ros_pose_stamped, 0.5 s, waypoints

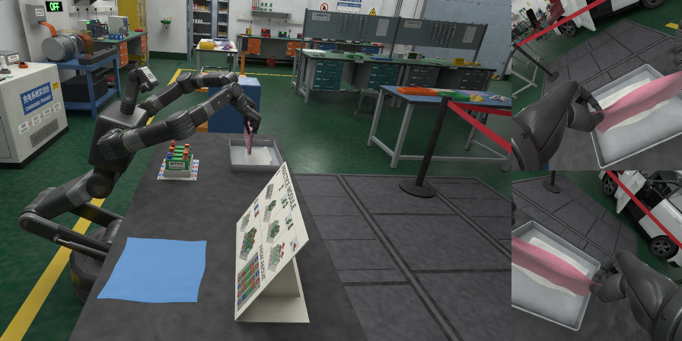R 690 -62 991, 0 8 -100, 100 0 -1, 0, tips 15 37 124, 17 52 123, 7 45 62, -10 43 56, -22 42 51. L 689 134 991, 0 -23 -97, -100 1 0, 0, tips 16 -39 123, 17 -53 123, 7 -45 63, -10 -43 56, -22 -42 51. Base. Camera 533 -1546 1513, 12 89 -44, 99 -9 8
right_pose: {position: {x: 0.6903, y: -0.0619, z: 0.9911}, orientation: {x: -0.708, y: -0.706, z: -0.027, w: 0.030}}
right_gripper: {position: 0.0000}
right_thumb: {thumb_x: 0.0155, thumb_y: 0.0371, thumb_z: 0.1237}
right_index: {index_x: 0.0169, index_y: 0.0517, index_z: 0.1231}
right_middle: {middle_x: 0.0067, middle_y: 0.0449, middle_z: 0.0624}
right_ring: {ring_x: -0.0100, ring_y: 0.0426, ring_z: 0.0557}
right_little: {little_x: -0.0218, little_y: 0.0418, little_z: 0.0509}
left_pose: {position: {x: 0.6891, y: 0.1344, z: 0.9914}, orientation: {x: 0.700, y: -0.705, z: 0.082, w: 0.082}}
left_gripper: {position: 0.0000}
left_thumb: {thumb_x: 0.0159, thumb_y: -0.0389, thumb_z: 0.1231}
left_index: {index_x: 0.0173, index_y: -0.0534, index_z: 0.1234}
left_middle: {middle_x: 0.0066, middle_y: -0.0446, middle_z: 0.0632}
left_ring: {ring_x: -0.0100, ring_y: -0.0429, ring_z: 0.0557}
left_little: {little_x: -0.0219, little_y: -0.0419, little_z: 0.0511}
base: {forward: 0.0000, left: 0.0000, turn_left: 0.000}

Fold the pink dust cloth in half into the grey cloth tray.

right_pose: {position: {x: 0.6902, y: -0.0644, z: 0.9908}, orientation: {x: -0.707, y: -0.706, z: -0.028, w: 0.032}}
right_thumb: {thumb_x: 0.0197, thumb_y: 0.0725, thumb_z: 0.1054}
right_index: {index_x: 0.0225, index_y: 0.0244, index_z: 0.1068}
right_middle: {middle_x: 0.0067, middle_y: 0.0449, middle_z: 0.0628}
right_ring: {ring_x: -0.0102, ring_y: 0.0428, ring_z: 0.0553}
right_little: {little_x: -0.0212, little_y: 0.0410, little_z: 0.0517}
left_pose: {position: {x: 0.6891, y: 0.1320, z: 0.9916}, orientation: {x: 0.700, y: -0.705, z: 0.080, w: 0.081}}
left_thumb: {thumb_x: 0.0195, thumb_y: -0.0722, thumb_z: 0.1052}
left_index: {index_x: 0.0223, index_y: -0.0251, index_z: 0.1063}
left_middle: {middle_x: 0.0066, middle_y: -0.0446, middle_z: 0.0631}
left_ring: {ring_x: -0.0101, ring_y: -0.0431, ring_z: 0.0554}
left_little: {little_x: -0.0215, little_y: -0.0416, little_z: 0.0514}
base: {forward: -0.0003, left: 0.0003, turn_left: 0.000}
